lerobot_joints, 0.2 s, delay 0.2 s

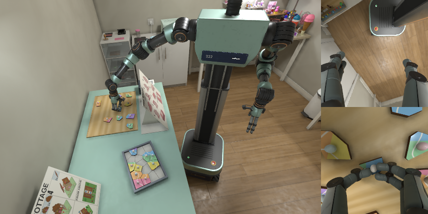R joints -24 61 53 82 -53 -41, 203 -706 17, 0 0 -100, 100 1 0, 7, tips 0 -15 130, 12 11 131, -12 8 131. L joints -47 7 135 6 -88 1, 172 242 85, 0 -3 -100, -100 7 0, 126, tips 0 75 145, 12 -74 147, -12 -74 147. Torso joints 869. Base. Camera 1005 -65 930, -68 -24 -69, -29 96 -5
{"right_j1.pos": -24.2, "right_j2.pos": 60.7, "right_j3.pos": 53.0, "right_j4.pos": 81.7, "right_j5.pos": -53.4, "right_j6.pos": -41.3, "right_grip.pos": 6, "right_thumb_x.pos": 0.0, "right_thumb_y.pos": -14.6, "right_thumb_z.pos": 130.1, "right_index_x.pos": 11.5, "right_index_y.pos": 11.3, "right_index_z.pos": 131.3, "right_middle_x.pos": -11.5, "right_middle_y.pos": 7.8, "right_middle_z.pos": 130.7, "left_j1.pos": -46.6, "left_j2.pos": 6.5, "left_j3.pos": 135.1, "left_j4.pos": 6.4, "left_j5.pos": -88.4, "left_j6.pos": 0.7, "left_grip.pos": 100, "left_thumb_x.pos": 0.0, "left_thumb_y.pos": 75.1, "left_thumb_z.pos": 145.4, "left_index_x.pos": 11.5, "left_index_y.pos": -74.1, "left_index_z.pos": 146.5, "left_middle_x.pos": -11.5, "left_middle_y.pos": -74.1, "left_middle_z.pos": 146.5, "t1.pos": 869.4, "forward.pos": 0.0, "left.pos": 0.0, "turn_left.pos": 0.0}

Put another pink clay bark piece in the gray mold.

{"right_j1.pos": -25.0, "right_j2.pos": 61.3, "right_j3.pos": 53.7, "right_j4.pos": 82.4, "right_j5.pos": -53.3, "right_j6.pos": -40.9, "right_grip.pos": 0, "right_thumb_x.pos": 0.0, "right_thumb_y.pos": -10.6, "right_thumb_z.pos": 128.2, "right_index_x.pos": 11.5, "right_index_y.pos": 6.9, "right_index_z.pos": 129.4, "right_middle_x.pos": -11.5, "right_middle_y.pos": 6.6, "right_middle_z.pos": 129.3, "left_j1.pos": -46.6, "left_j2.pos": 6.5, "left_j3.pos": 135.1, "left_j4.pos": 6.4, "left_j5.pos": -88.4, "left_j6.pos": 0.7, "left_grip.pos": 100, "left_thumb_x.pos": 0.0, "left_thumb_y.pos": 75.2, "left_thumb_z.pos": 145.4, "left_index_x.pos": 11.5, "left_index_y.pos": -74.1, "left_index_z.pos": 146.5, "left_middle_x.pos": -11.5, "left_middle_y.pos": -74.1, "left_middle_z.pos": 146.5, "t1.pos": 869.4, "forward.pos": 0.0, "left.pos": 0.0, "turn_left.pos": 0.0}
